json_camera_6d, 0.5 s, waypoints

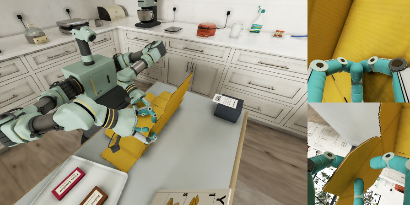R -3 94 503, 79 28 55, -29 -62 73, 40, tips 0 -28 133, 24 14 132, -24 14 133. L -26 62 750, 58 82 -6, -82 57 -8, 0, tips 0 5 131, 5 -7 133, 8 1 121. Base. Camera 555, -1 -76 -64
{"right": {"position": [-0.003, 0.094, 0.503], "rotation": [-0.547, 0.731, 0.408, -0.286, -0.622, 0.729], "gripper": 0.040, "thumb": [0.000, -0.028, 0.133], "index": [0.024, 0.014, 0.132], "middle": [-0.024, 0.014, 0.133]}, "left": {"position": [-0.026, 0.062, 0.750], "rotation": [0.030, -0.092, -0.995, -0.817, 0.571, -0.078], "gripper": 0.000, "thumb": [0.000, 0.005, 0.131], "index": [0.005, -0.007, 0.133], "middle": [0.008, 0.001, 0.121]}, "base": [0.000, 0.000, 0.000]}

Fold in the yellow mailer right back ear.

{"right": {"position": [0.026, 0.110, 0.496], "rotation": [-0.585, 0.617, 0.526, -0.166, -0.726, 0.668], "gripper": 0.040, "thumb": [0.000, -0.028, 0.133], "index": [0.024, 0.014, 0.133], "middle": [-0.024, 0.014, 0.133]}, "left": {"position": [-0.022, 0.071, 0.758], "rotation": [0.023, -0.074, -0.997, -0.807, 0.588, -0.062], "gripper": 0.000, "thumb": [0.000, 0.007, 0.131], "index": [0.000, -0.003, 0.129], "middle": [-0.001, -0.002, 0.131]}, "base": [0.000, 0.000, 0.000]}
